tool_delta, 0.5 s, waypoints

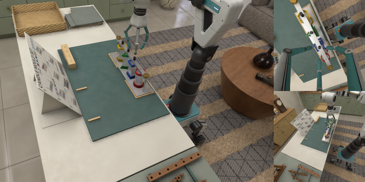R 61 667 939, 0 100 -1, 86 0 -51, 59, tips 0 -36 200, 31 18 200, -31 18 200. Base. Camera 1664, 7 73 68, 99 -10 0

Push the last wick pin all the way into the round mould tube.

R499500496500500500501t500500500i500500500m500500500 B497500500
